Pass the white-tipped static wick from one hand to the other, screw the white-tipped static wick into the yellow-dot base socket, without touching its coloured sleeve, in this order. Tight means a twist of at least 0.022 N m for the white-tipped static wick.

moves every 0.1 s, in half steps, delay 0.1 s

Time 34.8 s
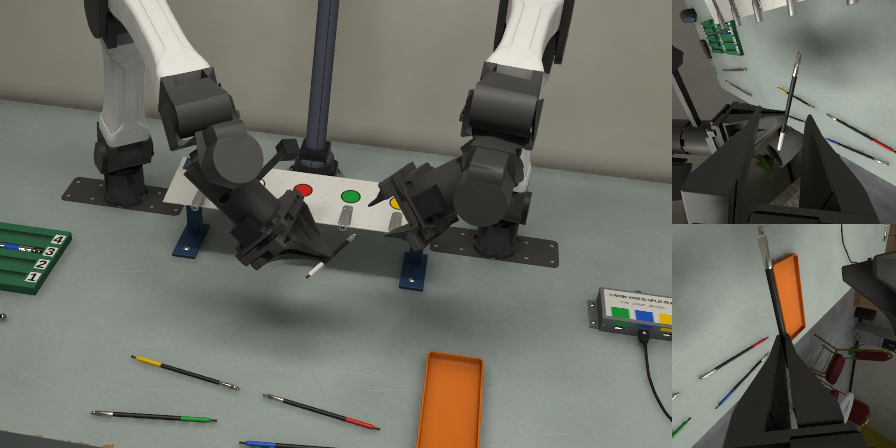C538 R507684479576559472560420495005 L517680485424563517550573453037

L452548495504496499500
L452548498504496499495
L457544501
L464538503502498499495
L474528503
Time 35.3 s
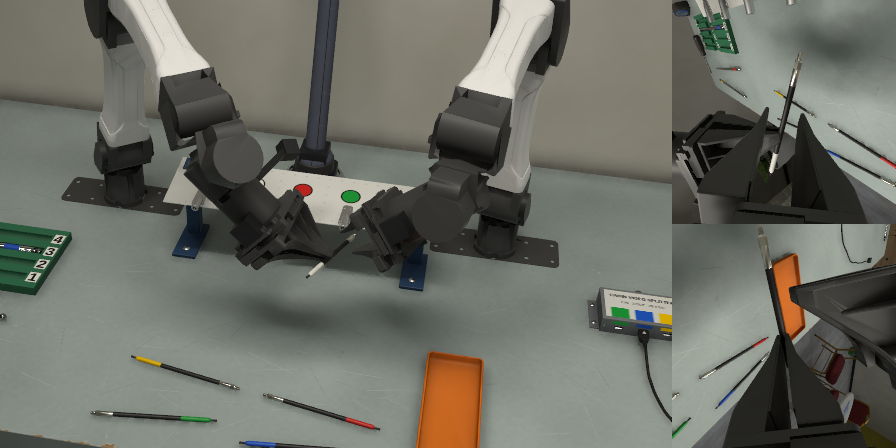C538 R507684479576559472560420495005 L508689484424563516551574455027

L483518504
L490512503
hold
hold
hold
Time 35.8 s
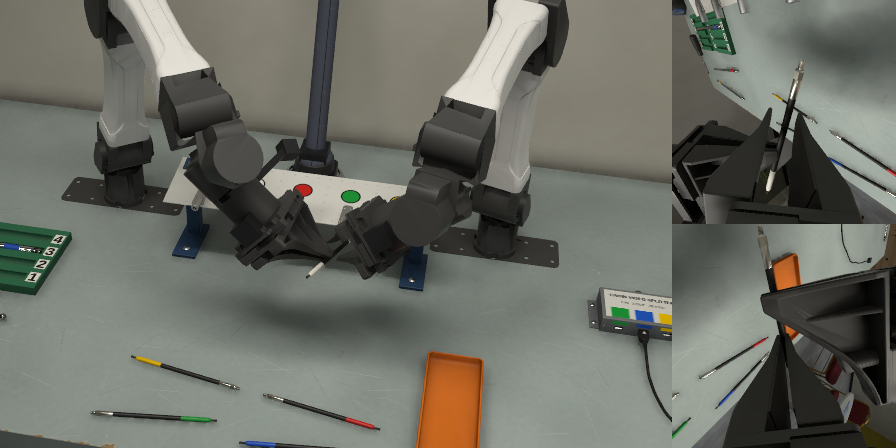C538 R507684479576559472560420495005 L505692485424563516551574456022

L498506501502500499478
hold
hold
L498504501
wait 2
R503494503499498498517
hold
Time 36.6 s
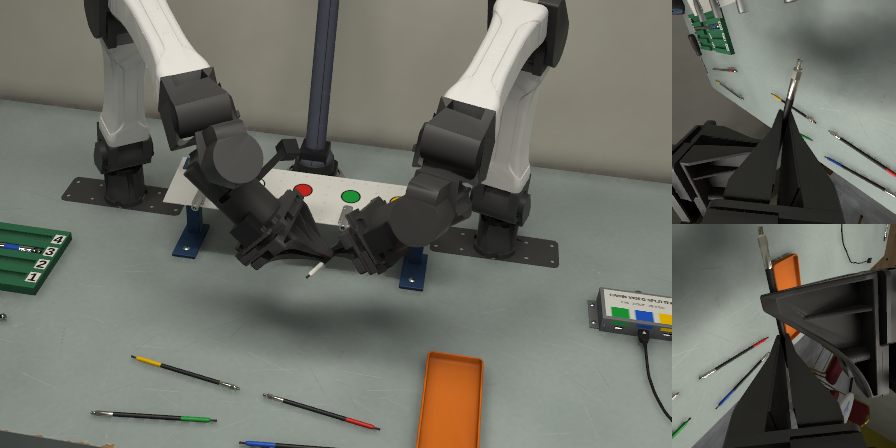C538 R506684479576559472560420495005 L505692485424563515552573456005

hold
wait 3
R492488506
R475476510500498497500
R461466522511500494500
R450460530524502488500
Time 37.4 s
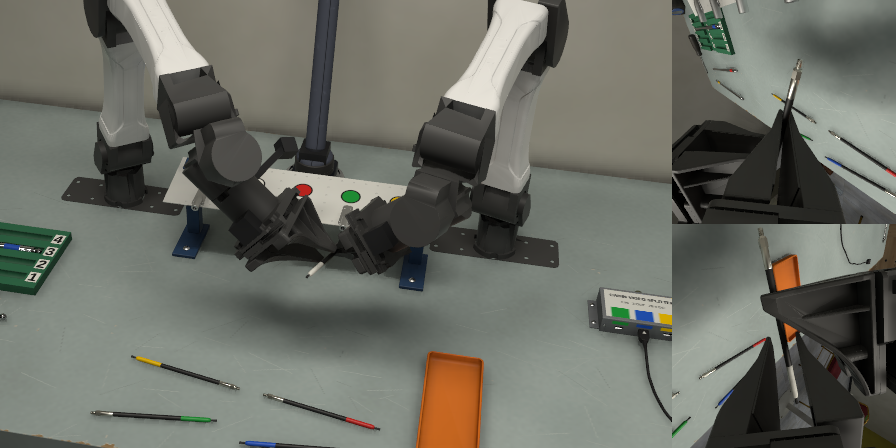C538 R505683479576559473560420496022 L505692485424563515551573456005

R456470531533504483506 L500506500502500496500
R470484530542504482500 L502508499502498493500
R486496527545504482509 L506508492504494489500
R495500525545504482500 L509510485505490483500
R499506521545504482507 L510512481504488476500
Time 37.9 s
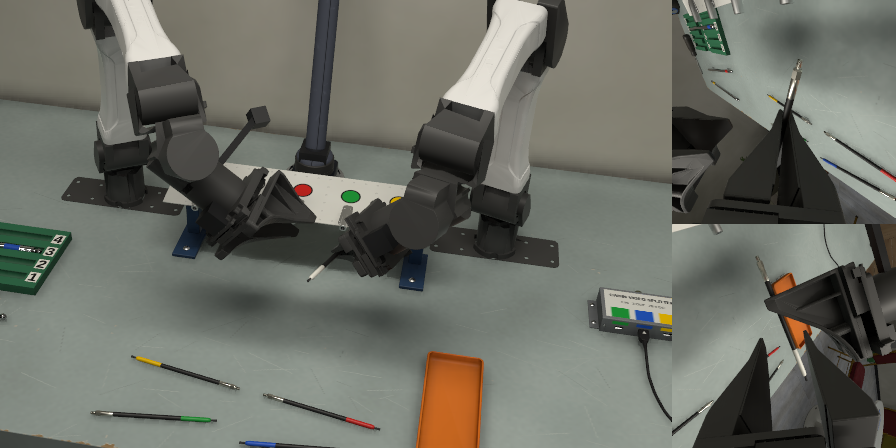C538 R498677485582555484550417475035 L505693484426565515555572457005

R502514519546506483500 L517514476506486472500
R504518515547504485506 L521514478506486469500
R504518515548504486500 L522514479506486469500
R504518512548504486507 L525514480506486469500
R504518512548502486500 L525514483506486469500
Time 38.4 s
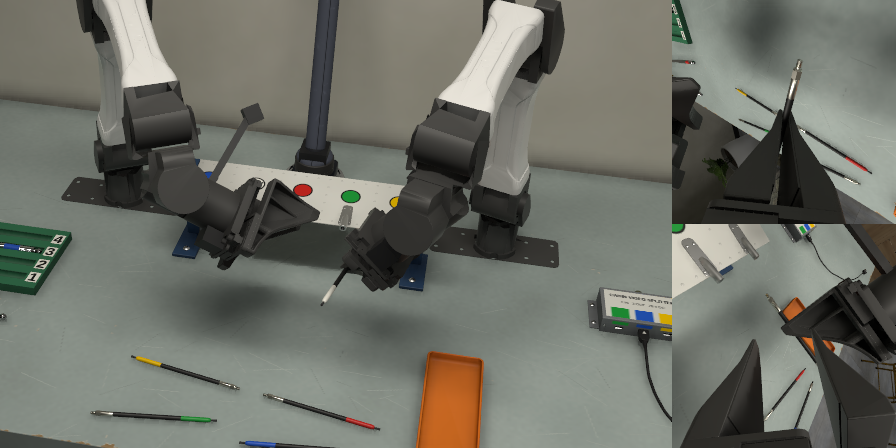C538 R498679489589545499538426445055 L510696479440579511573560467005

R503518510547502488505 L524514485505486468500
R503520510547502488500 L528510487503484469500
R503520510548502489500 L531508490503486469500
R500520510548500489500 L531508493503486469500
R497518505543500493500 L530508502503488472500
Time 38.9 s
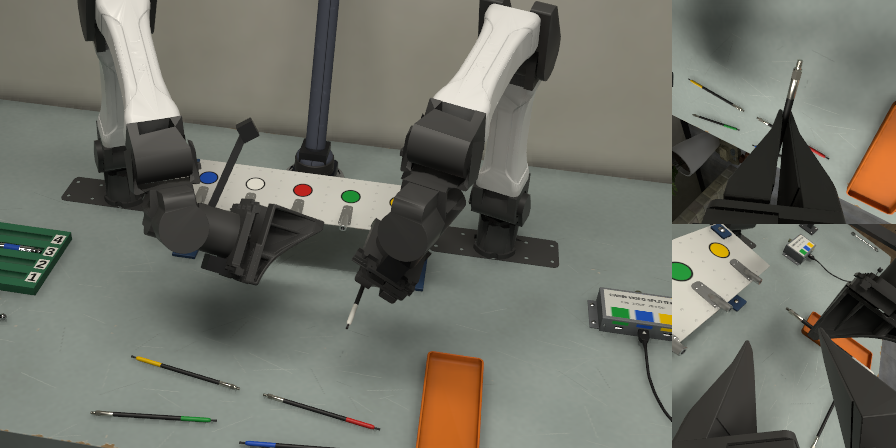C538 R500682491593535512530446422060 L516699477459591508588542477005

R496516508539498494500 L529506510503490475500
R498514507530498496500 L523504515500492482500
R498512507523500497500 L515502519
R498508504514500499500 L510500518
L506500513500498497500
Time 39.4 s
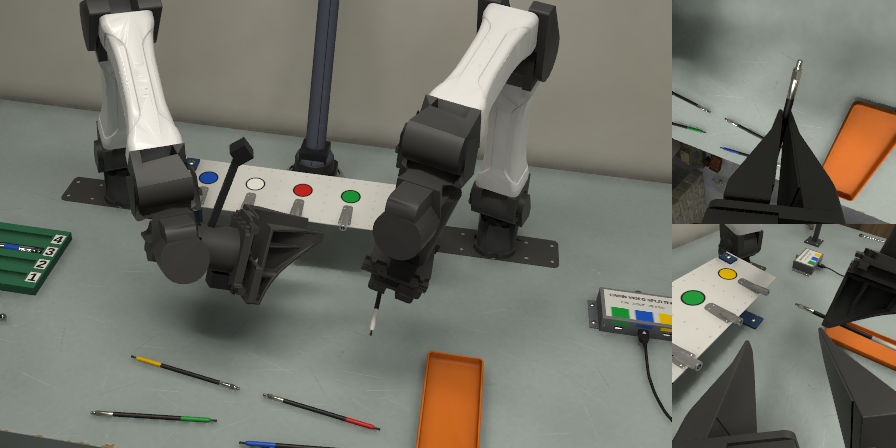C538 R500684493594527519529462412060 L520700478472596506594529483005

hold
L500498503
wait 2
L502500506
L502502512
L502502519499498498500
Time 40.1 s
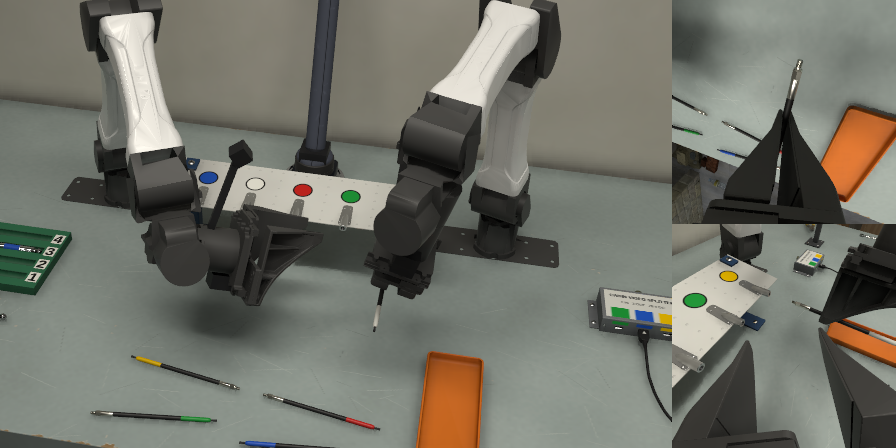C538 R500685493594527520529464411060 L521700480473596506595528484005

L503502523499496498500
L503502526
L503502523
L502500519
L503500513
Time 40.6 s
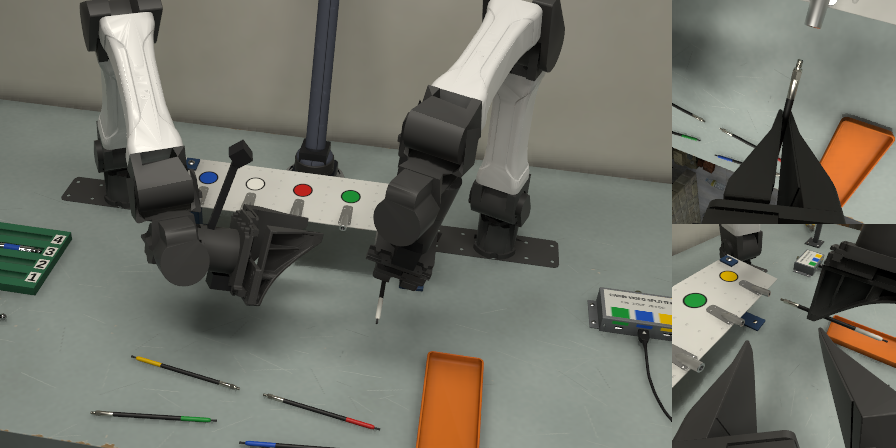C538 R500685493594527520529464411060 L522701485473596506595528485005

L501500507
hold
hold
L503498503
L505498503
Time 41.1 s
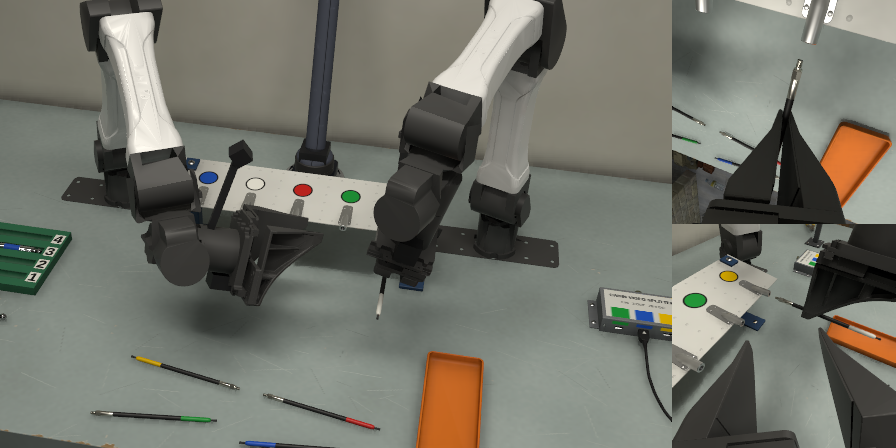C538 R500685493594527520529464411060 L522701486473596506595528485005

L505498506
L502498509
L503498510
L503498510500500500500
L503500510
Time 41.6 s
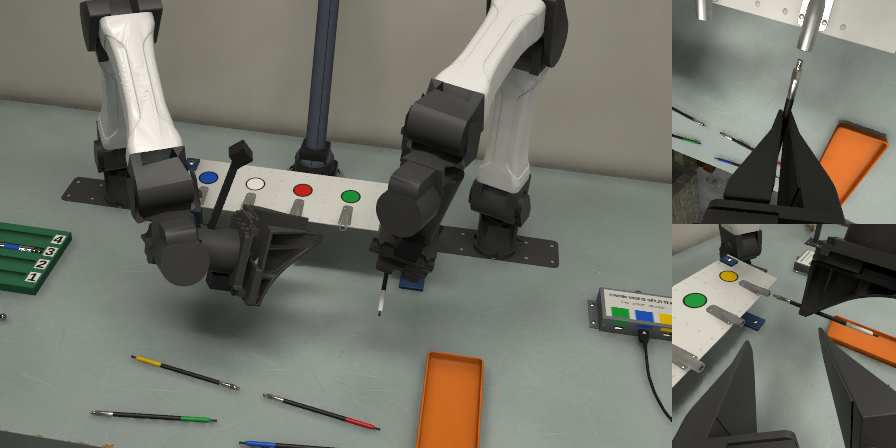C538 R500685493594527520529464411060 L523700488473596506595528485005

L503500510
L502500512
L500498510
L503498510
L505498509
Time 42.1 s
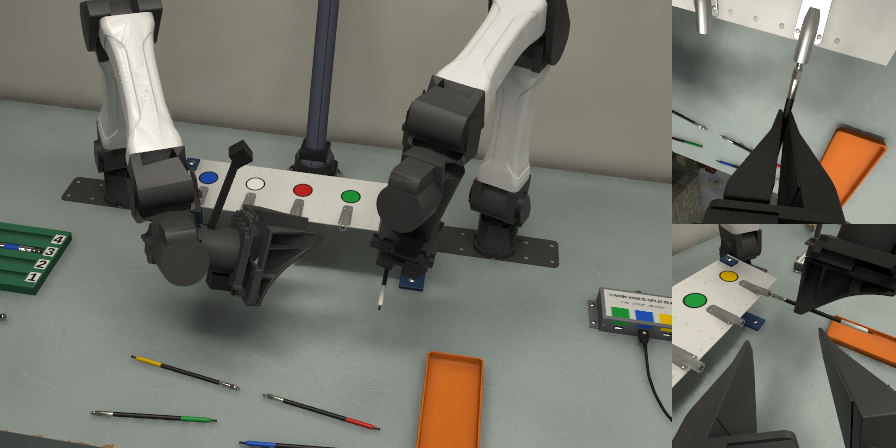C538 R500685493594527520529464411060 L523700489473596506595528484005

hold
hold
L503500510502498506500
L502498509503498513500
L500498513507498525500
